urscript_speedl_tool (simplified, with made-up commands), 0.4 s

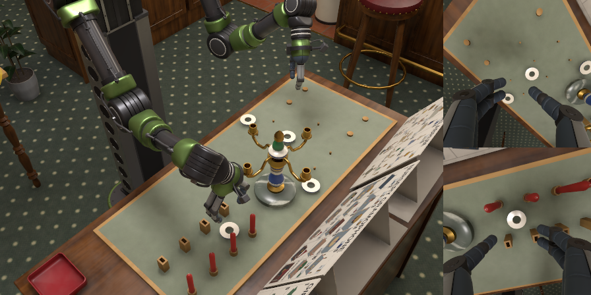R -22 982 720, -1 100 -1, -77 -2 -63, 65, tips 0 -42 145, 12 41 147, -12 40 147. L 208 896 1157, 0 100 0, 1 0 -100, 37, tips 0 28 146, 12 -26 147, -12 -26 146. Base. Camera 1112, -3 72 69, 100 4 0

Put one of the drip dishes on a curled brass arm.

right: speedl(in_tool([0.000, -0.002, 0.091, 0.00, 0.00, 0.00]), a=5)
right: rq_move(122)
right: set_thumb([0.000, 0.000, 0.000])
right: set_index([0.000, 0.000, 0.000])
right: set_middle([0.000, 0.000, 0.000])
left: speedl(in_tool([0.001, 0.001, 0.090, 0.00, 0.00, 0.00]), a=5)
left: rq_move(181)
left: set_thumb([0.000, 0.000, 0.000])
left: set_index([0.000, 0.000, 0.000])
left: set_middle([0.000, 0.000, 0.000])
set_base([0.000, 0.000, 0.000])
